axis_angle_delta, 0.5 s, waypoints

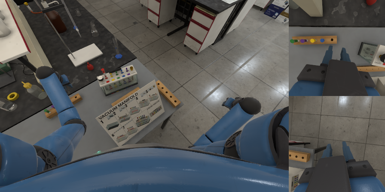R 357 -529 225, 37 -30 -88, -63 -78 0, 36. L 574 487 208, 29 12 -95, 41 -91 1, 29. Base. Camera 95 -4 885, 48 -3 -88, -6 -100 0

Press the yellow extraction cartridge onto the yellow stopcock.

right position: 0.0 0.0 0.0
left position: -4.9 11.7 -9.6; rotation: -0.10 0.40 0.91 9.4
base: 0.0 0.0 0.0
